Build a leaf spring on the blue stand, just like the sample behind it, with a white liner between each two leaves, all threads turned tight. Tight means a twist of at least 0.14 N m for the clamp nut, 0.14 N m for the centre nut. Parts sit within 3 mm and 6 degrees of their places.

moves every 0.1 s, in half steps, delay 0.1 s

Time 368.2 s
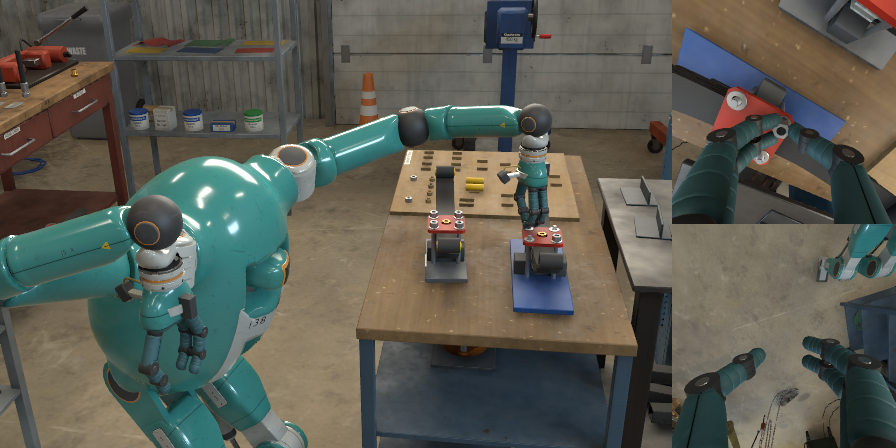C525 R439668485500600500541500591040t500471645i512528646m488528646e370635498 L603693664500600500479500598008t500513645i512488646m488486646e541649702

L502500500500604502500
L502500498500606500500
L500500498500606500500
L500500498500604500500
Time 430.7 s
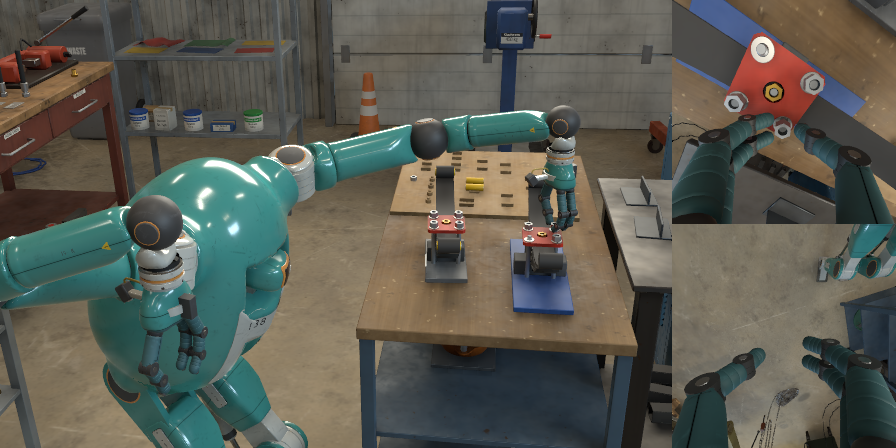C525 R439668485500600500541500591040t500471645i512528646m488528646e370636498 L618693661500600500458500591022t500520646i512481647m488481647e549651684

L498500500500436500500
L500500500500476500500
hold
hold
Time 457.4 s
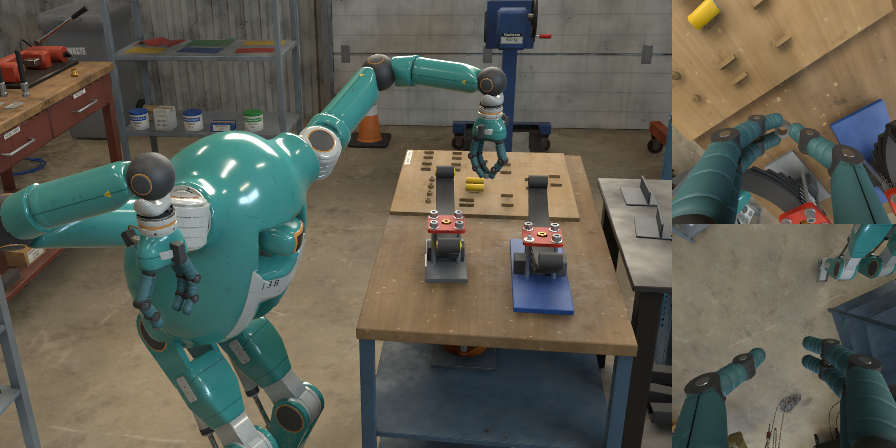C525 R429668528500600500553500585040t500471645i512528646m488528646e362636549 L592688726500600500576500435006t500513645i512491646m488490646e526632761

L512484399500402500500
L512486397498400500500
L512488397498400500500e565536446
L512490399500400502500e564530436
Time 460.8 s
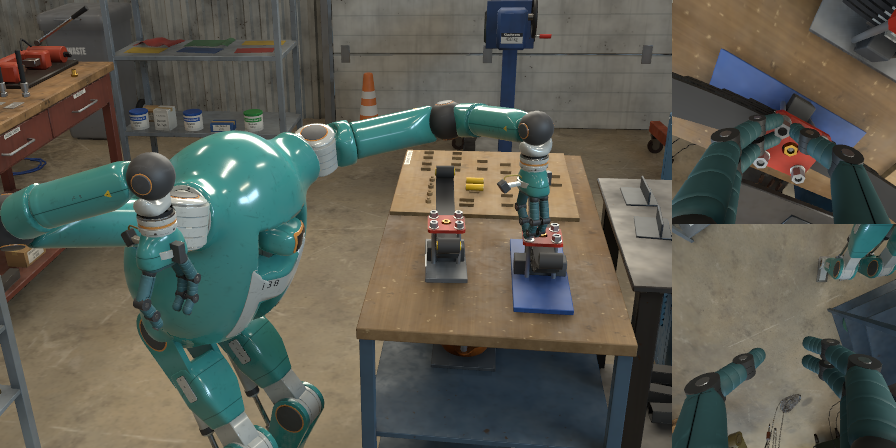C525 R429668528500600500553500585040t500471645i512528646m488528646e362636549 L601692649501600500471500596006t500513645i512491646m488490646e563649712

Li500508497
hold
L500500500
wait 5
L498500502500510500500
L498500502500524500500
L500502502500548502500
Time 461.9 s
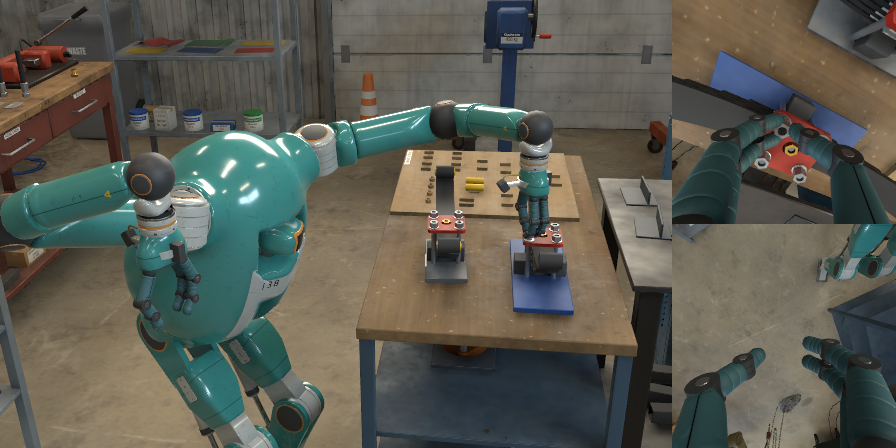C525 R429668528500600500553500585040t500471645i512528646m488528646e362636549 L601692649501600500476500597006t500513645i512491646m488489646e563649712

L500500502500570502500
L500500502500588500500
L500502502500600500500
L500500500500606500500
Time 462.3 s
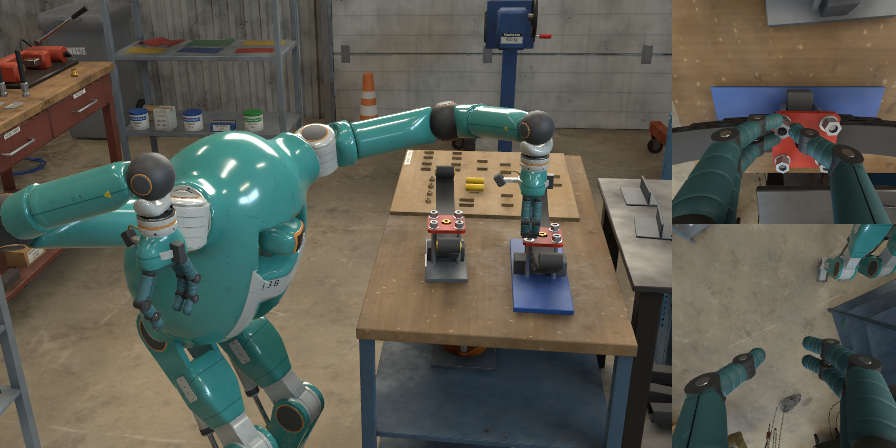C525 R429668528500600500553500585040t500471645i512528646m488528646e362636549 L601692649500600500531500595006t500513645i512491646m488489646e563649712

L502500500502606500500
L500502500502606500500
L500502500500606500500
L500502500500606500500
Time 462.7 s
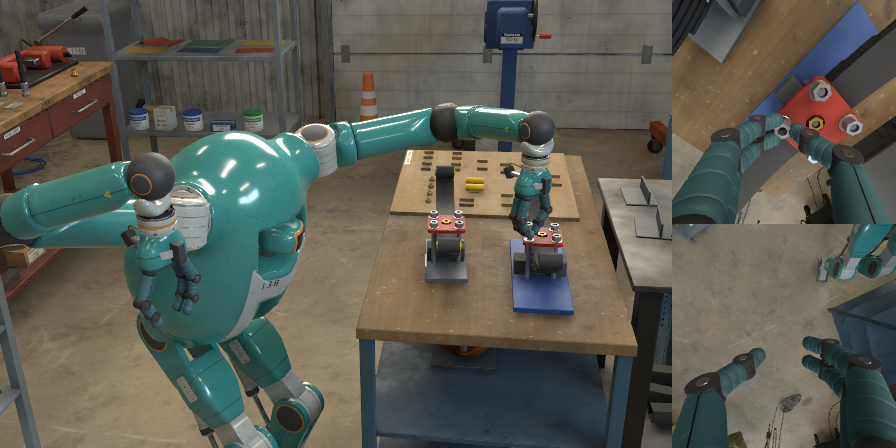C525 R429668528500600500553500585040t500471645i512528646m488528646e362636549 L601692649500600500590500544006t500513645i512491646m488490646e563650711

L500500498500604500500
L500500498500606500500
L500502498500606500500
L498502498500604500500
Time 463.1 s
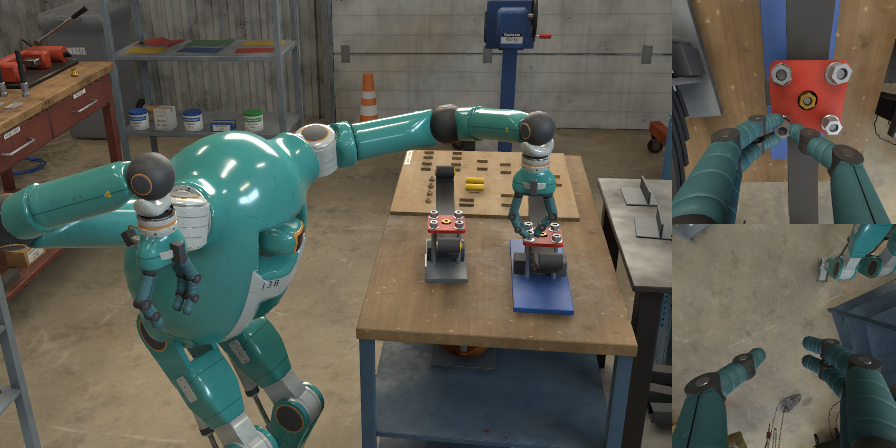C525 R429668528500600500553500585040t500471645i512528646m488528646e362636549 L602692649500600500594500467006t500513645i512491646m488490646e564651711

L498500498500604500500e500496500
L498500498500606500500
L496502499500606500500
L496502499500606500500
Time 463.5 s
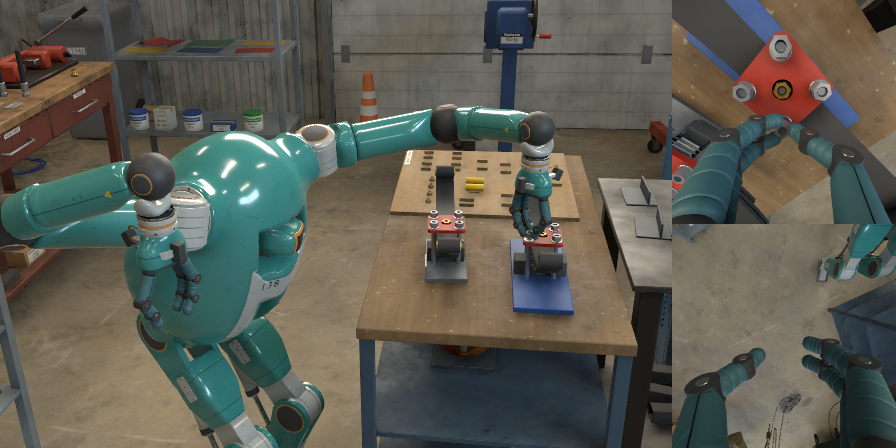C525 R429668528500600500553500585040t500471645i512528646m488528646e362636549 L601692649500600500543500410006t500513645i512491646m488490646e564651711

L496500499500606502500
L496500501500606502500
L496502501500606500500
L496500501500606500500
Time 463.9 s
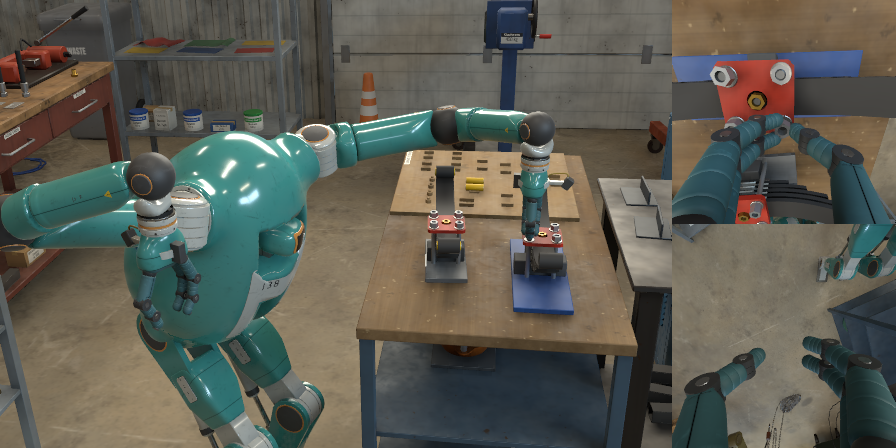C525 R429668528500600500553500585040t500471645i512528646m488528646e362636549 L601693649500600500466500406006t500513645i512491646m488490646e564652711

L496500501500604502500
L496502503500604502500
L496502503500606500500
L496500503500606500500
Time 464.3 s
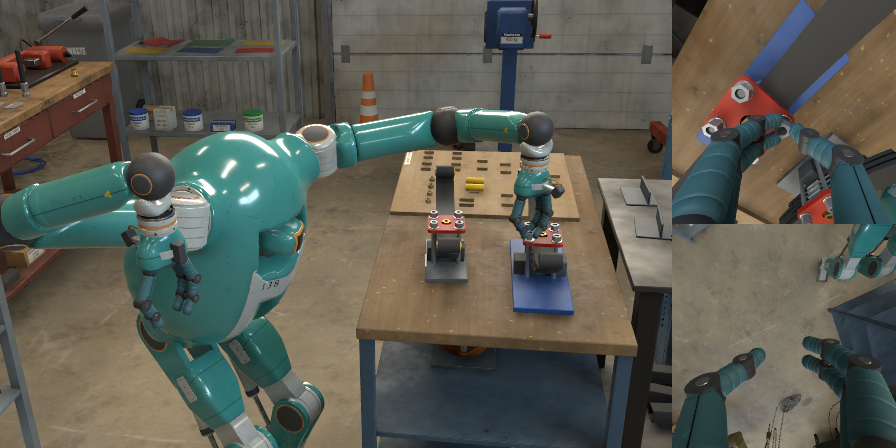C525 R429668528500600500553500585040t500471645i512528646m488528646e362636549 L601693649500600500409500458006t500513645i512491646m488490646e564652711

L496500503500606502500e497496507
L499502504500606502500
L499502504500606502500i500510496m500509497
L499502504500604500500
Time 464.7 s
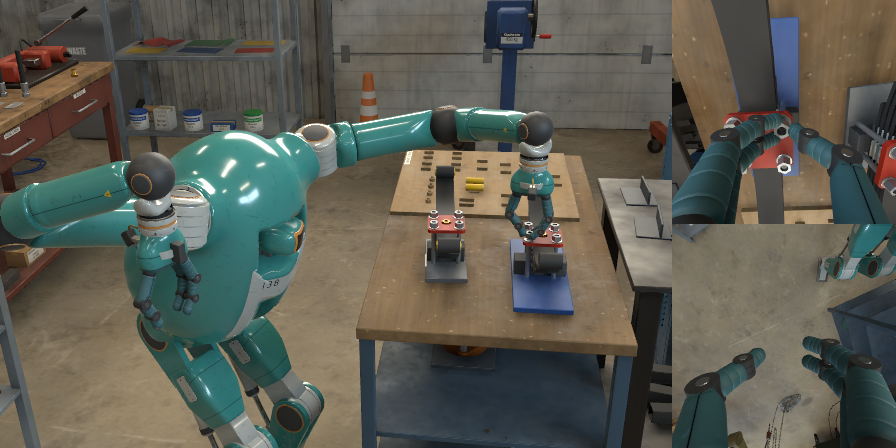C525 R429668528500600500553500585040t500471645i512528646m488528646e362636550 L601693649500600500407500536006t500513645i512490646m488489646e564652712

L500502502500598500500
L500502502500562500500
hold
hold
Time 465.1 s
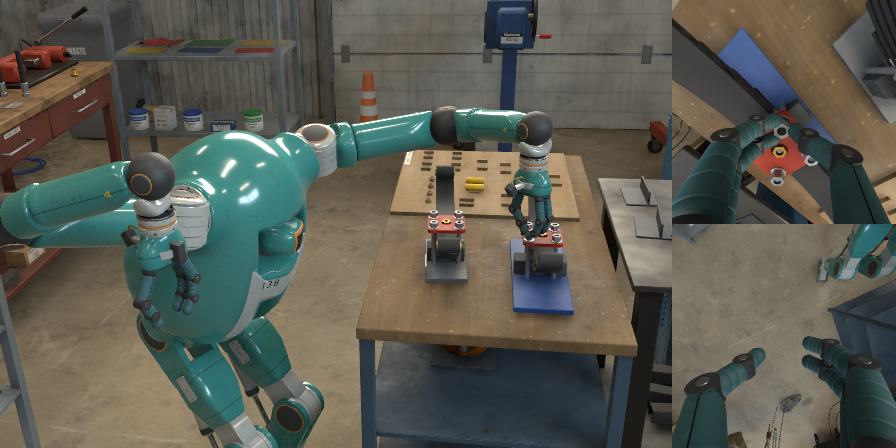C525 R429668528500600500553500585040t500471645i512528646m488528646e362636550 L601693649501600499441501581006t500513645i512491646m488489646e564652712

hold
L498500502502498502500t500494497i500505498m500505498
L498500502502496502500t500501500i500501500m500501500
Lt500502500i500499500m500499500
L498500500500498500500t500503500i500497500m500497500
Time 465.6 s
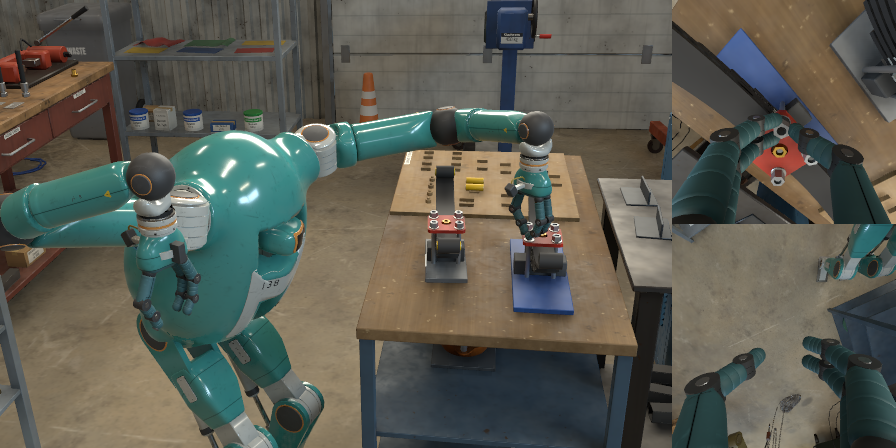C525 R429668528500600500553500585040t500471645i512528646m488528646e362636550 L601693649500600500440500580007t500513645i512490647m488488647e564652712

Lt500503500i500496500m500496500
L500502500500492500500t500505500i500492500m500494500
L500500500500452500500i500492500m500494500
L500500498500410500500i500493500
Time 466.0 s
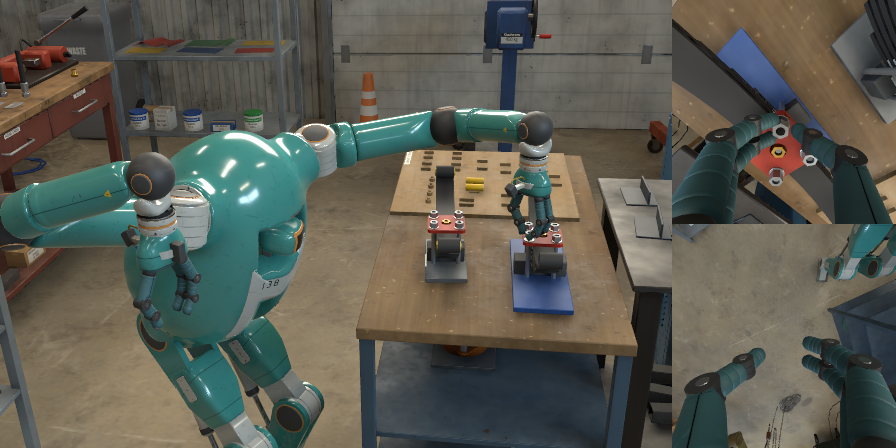C525 R429668528500600500553500585040t500471645i512528646m488528646e362636549 L601693650500600500438500579016t500517645i512485647m488484647e564652712

L500500498500392500500i500498500m500499500
L500500498500390498500i500501500
L500500498500388498500m500501500
L500498498500388500500e500490498
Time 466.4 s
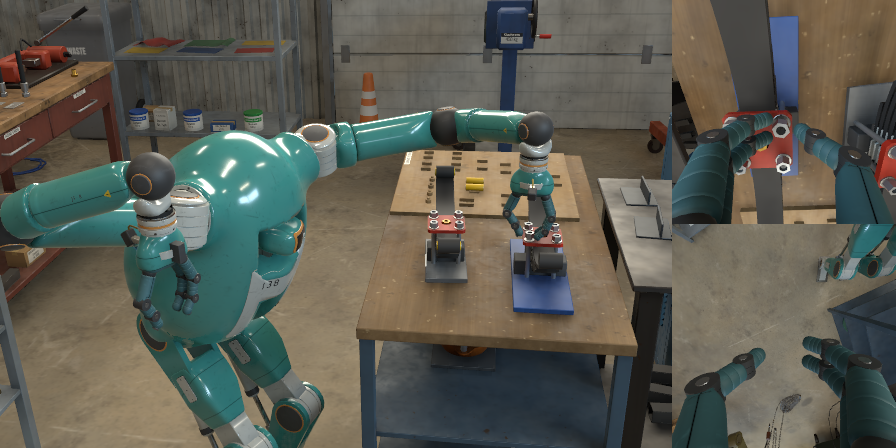C525 R429668528500600500553500585040t500471645i512528646m488528646e362636550 L600693649500600500401500516022t500520645i512480647m488480647e564653711

L500500498500388500500
L502500498500388500500
L502500500500388500500
L502500500500388500500
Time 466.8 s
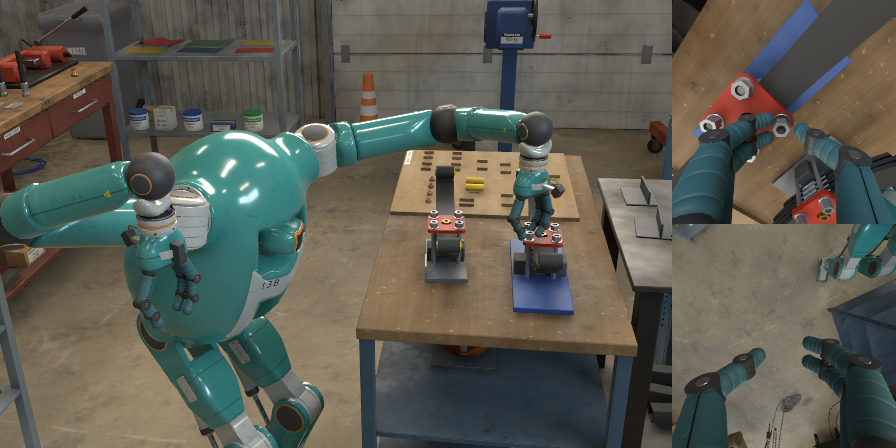C525 R429668528500600500553500585040t500471645i512528646m488528646e362636550 L600693649500600500422500437022t500520645i512481647m488481647e564651711

L502500498500388500500
L502500498500390500500
L502500500502390498500
L502500502502388498500
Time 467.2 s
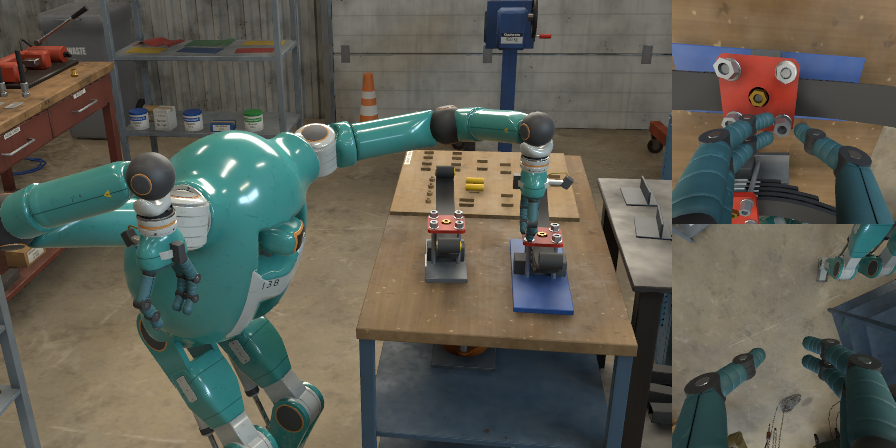C525 R429668528500600500553500585040t500471645i512528646m488528646e362636550 L601693649500600500495500400022t500520645i512481647m488481647e564652711

L502500502500388500500
L502500502500388500500
L500500502500388500500e500492500
L500500502500388500500
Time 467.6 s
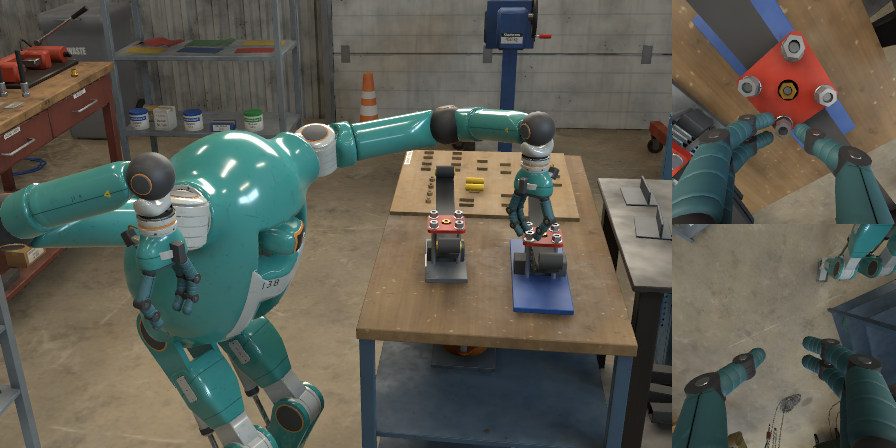C525 R429668528500600500553500585040t500471645i512528646m488528646e362636550 L601693649500600500571500430022t500520645i512481647m488481647e564652711

L500498502500390498500
L500500502500388500500
L500500502500388500500
L500502502500388500500
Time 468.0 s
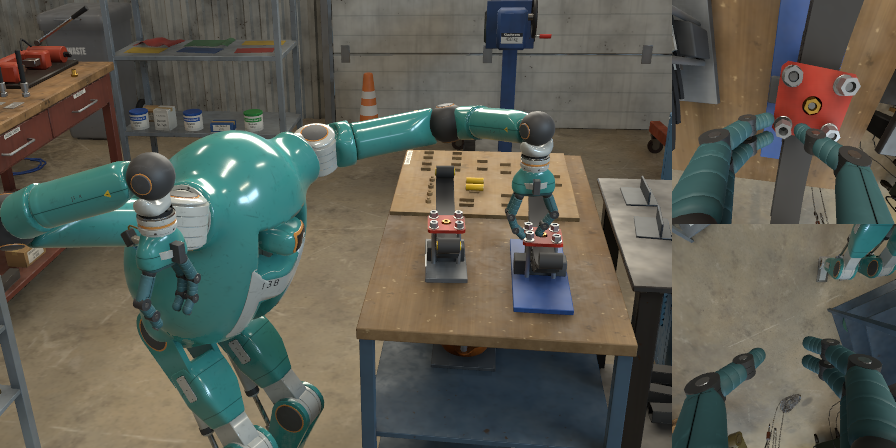C525 R429668528500600500553500585040t500471645i512528646m488528646e362636550 L601692649500600500600500506022t500520645i512481647m488481647e563650711

L500500502500390500500
L498500502500388500500
L498500500500388500500e497492507
L498500500500388500500
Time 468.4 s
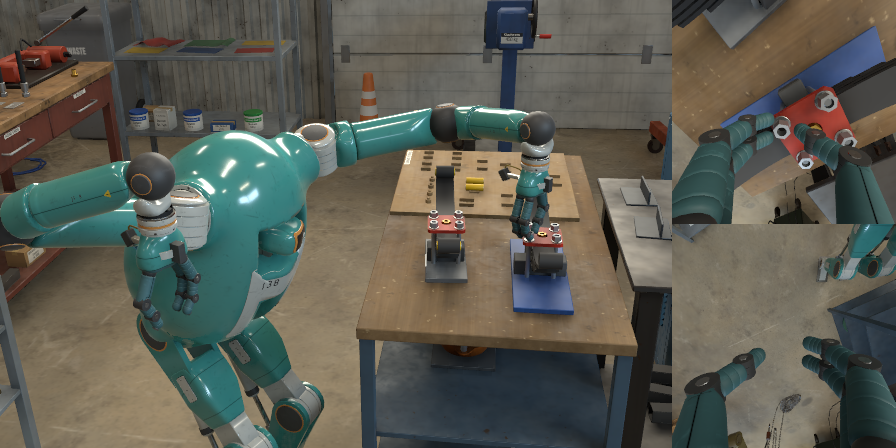C525 R429668528500600500553500585040t500471645i512528646m488528646e362636550 L601693650500600500562500578022t500520645i512481647m488481647e563650712

L498498500500388500500
L498500500500396500500
L498500500500436500500
L500500500500478500500
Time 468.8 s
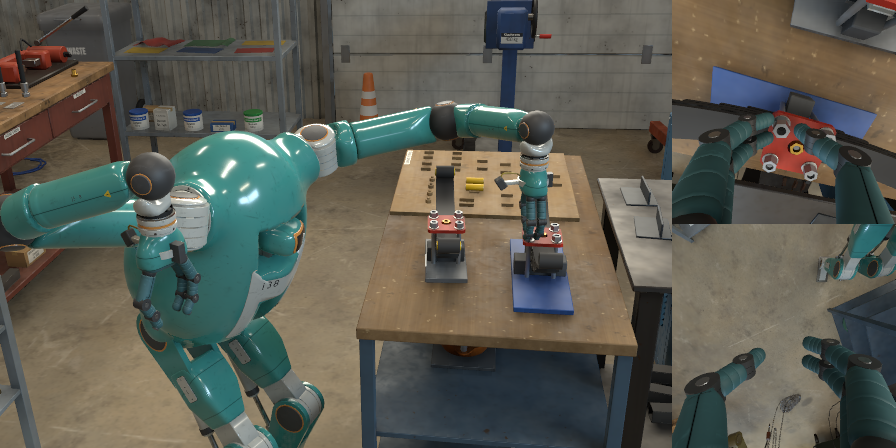C525 R429668528500600500553500585040t500471645i512528646m488528646e362636549 L601693650500600500485500599022t500520645i512481647m488481647e563649712

L500500500
hold
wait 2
Lt500495500i500505500m500505500
hold
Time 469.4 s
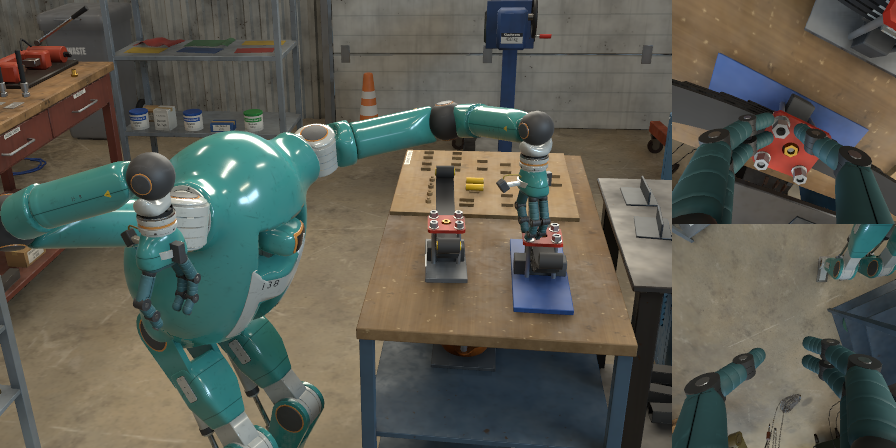C525 R429668528500600500553500585040t500471645i512528646m488528646e362636549 L601693650500600500476500597021t500519645i512481647m488481647e563649712

Lt500495500i500505500m500505500
Lt500495500i500505500m500505500
Lt500495500i500505500m500500499
Lt500499500i500501500m500502500
Lt500494497i500504498m500506498
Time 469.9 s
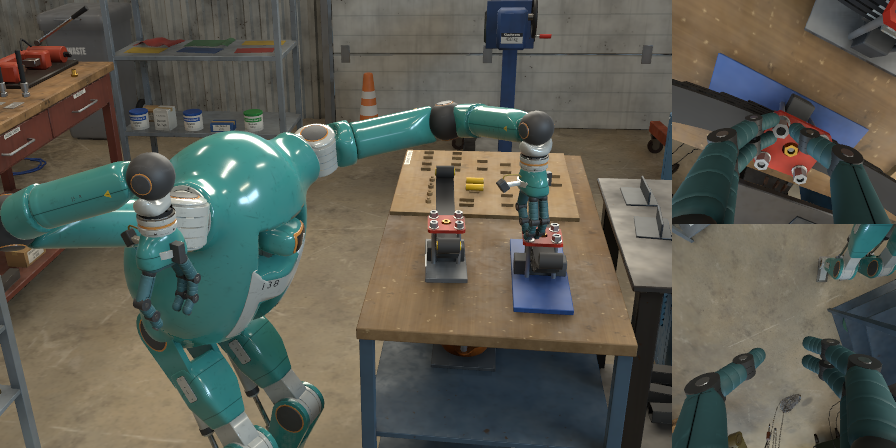C525 R429668528500600500553500585040t500471645i512528646m488528646e362636549 L601693650500600500476500597011t500514646i512487647m488484647e563649712

L500500500500508500500t500490495i500508496m500510496
L502500500500544500500m500510496
L502500500500584500500t500490496i500508497m500510497
L502500500500602500500
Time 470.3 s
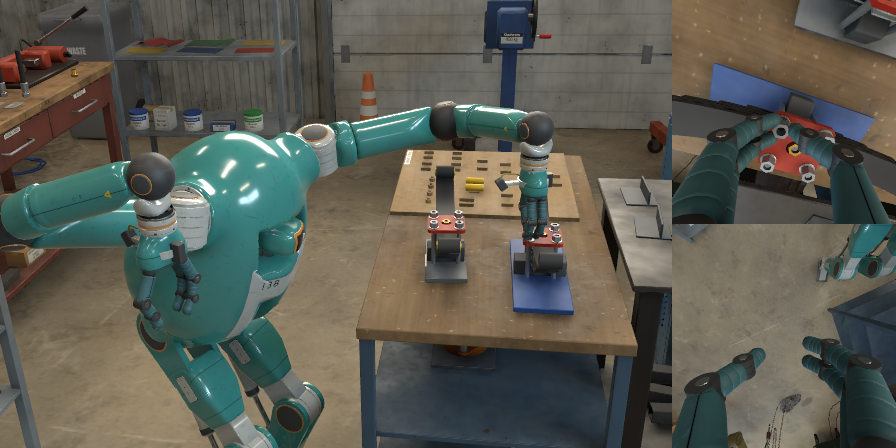C525 R429668528500600500553500585040t500471645i512528646m488528646e362636549 L601693650500600500498500600009t500513645i512488646m488486647e563650712

L502500500500604500500t500489495i500508497
L502500498500604500500t500488495i500509497m500511496
L502500498500604500500t500486494i500510496m500513495
L500500498500604500500t500485493
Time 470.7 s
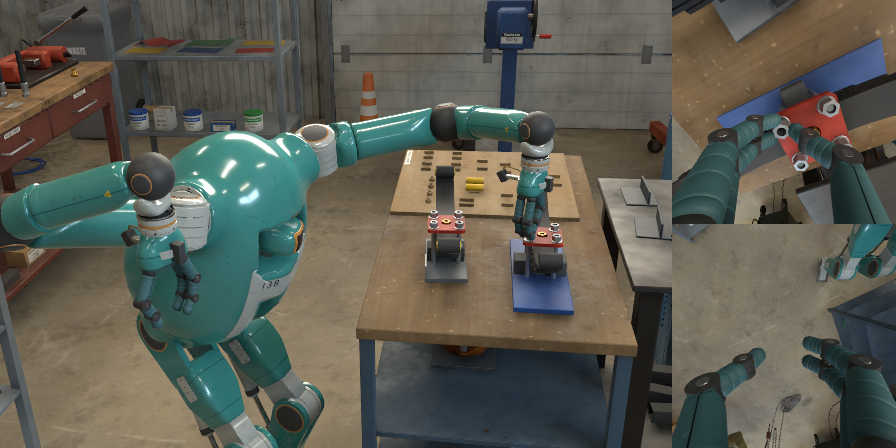C525 R429668528500600500553500585040t500471645i512528646m488528646e362636549 L601693650500600500569500572008t500513645i512489646m488486647e563650712

L500500498500604500500
L500500498500604500500
L499500496500604500500e500496498
L497500496500604500500
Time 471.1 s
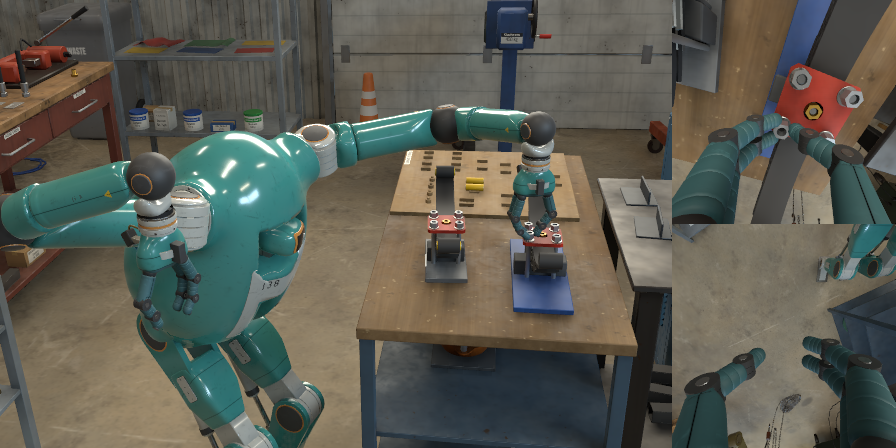C525 R429668528500600500553500585040t500471645i512528646m488528646e362636549 L602693649500600500600500503008t500513645i512489646m488487647e564651711

L498500498500604500500
L496500499500606500500
L496500499500606500500
L496500499500604502500
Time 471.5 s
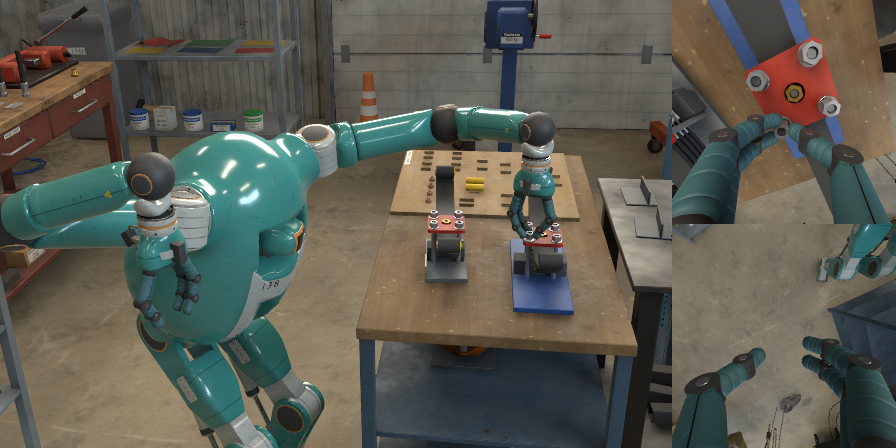C525 R429668528500600500553500585040t500471645i512528646m488528646e362636549 L602693649501600500572499431008t500513645i512490646m488487647e564651711

L496500499502604502500
L494500499500604500500
L494500501500604500500
L494500503500606500500
